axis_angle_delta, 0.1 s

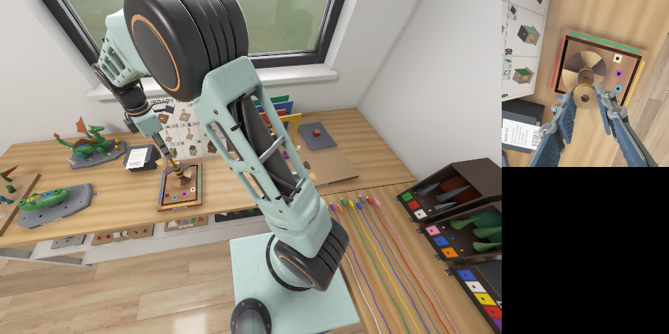R 449 370 998, 0 1 -100, -87 -50 -1, 29. Base. Head -10 55. Camera -9 123 1479, 56 -10 -82, -17 -99 0

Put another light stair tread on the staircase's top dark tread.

position: 0.0 -0.1 -0.9; gripper: 2.0
base: 0.0 0.0 0.0
